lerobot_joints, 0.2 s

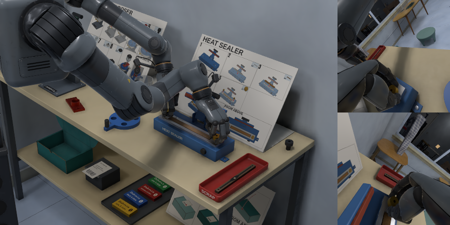R joints 38 6 -49 58 2 -100 124, 592 -116 72, 1 0 -100, 20 -98 0, 16, tips 15 31 123, 25 64 124, 6 63 123, -14 43 56. L joints 52 51 -77 91 104 -44 -63, 504 101 73, 1 0 -100, 10 99 0, 15, tips 17 -31 123, 25 -61 123, 6 -65 124, -14 -43 56. Torso joints 775. Base. Camera -171 -1378 1001, 37 79 -50, 91 -41 2
{"right_j1.pos": 37.7, "right_j2.pos": 6.2, "right_j3.pos": -48.5, "right_j4.pos": 58.5, "right_j5.pos": 2.0, "right_j6.pos": -100.5, "right_j7.pos": 124.2, "right_grip.pos": 17, "right_thumb_x.pos": 14.8, "right_thumb_y.pos": 30.7, "right_thumb_z.pos": 123.0, "right_index_x.pos": 25.1, "right_index_y.pos": 64.4, "right_index_z.pos": 124.3, "right_middle_x.pos": 5.6, "right_middle_y.pos": 62.5, "right_middle_z.pos": 123.4, "right_ring_x.pos": -13.6, "right_ring_y.pos": 42.8, "right_ring_z.pos": 55.9, "left_j1.pos": 51.7, "left_j2.pos": 50.9, "left_j3.pos": -76.9, "left_j4.pos": 91.2, "left_j5.pos": 104.3, "left_j6.pos": -43.9, "left_j7.pos": -63.3, "left_grip.pos": 16, "left_thumb_x.pos": 16.9, "left_thumb_y.pos": -31.5, "left_thumb_z.pos": 122.6, "left_index_x.pos": 24.8, "left_index_y.pos": -61.1, "left_index_z.pos": 122.9, "left_middle_x.pos": 5.6, "left_middle_y.pos": -65.3, "left_middle_z.pos": 123.5, "left_ring_x.pos": -13.6, "left_ring_y.pos": -43.3, "left_ring_z.pos": 56.1, "t1.pos": 775.1, "forward.pos": 0.0, "left.pos": 0.0, "turn_left.pos": 0.0}

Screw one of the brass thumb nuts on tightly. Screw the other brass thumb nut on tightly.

{"right_j1.pos": 47.5, "right_j2.pos": -1.8, "right_j3.pos": -43.2, "right_j4.pos": 38.9, "right_j5.pos": 9.7, "right_j6.pos": -104.1, "right_j7.pos": 139.7, "right_grip.pos": 1, "right_thumb_x.pos": 20.3, "right_thumb_y.pos": 50.0, "right_thumb_z.pos": 116.9, "right_index_x.pos": 24.3, "right_index_y.pos": 56.9, "right_index_z.pos": 121.8, "right_middle_x.pos": 5.6, "right_middle_y.pos": 56.4, "right_middle_z.pos": 120.8, "right_ring_x.pos": -13.4, "right_ring_y.pos": 42.4, "right_ring_z.pos": 56.3, "left_j1.pos": 54.1, "left_j2.pos": 42.7, "left_j3.pos": -74.0, "left_j4.pos": 78.9, "left_j5.pos": 110.3, "left_j6.pos": -61.8, "left_j7.pos": -87.1, "left_grip.pos": 1, "left_thumb_x.pos": 16.0, "left_thumb_y.pos": -46.8, "left_thumb_z.pos": 117.6, "left_index_x.pos": 24.4, "left_index_y.pos": -56.9, "left_index_z.pos": 121.6, "left_middle_x.pos": 5.6, "left_middle_y.pos": -55.0, "left_middle_z.pos": 119.5, "left_ring_x.pos": -13.5, "left_ring_y.pos": -43.3, "left_ring_z.pos": 56.2, "t1.pos": 775.0, "forward.pos": 0.0, "left.pos": 0.0, "turn_left.pos": 0.0}
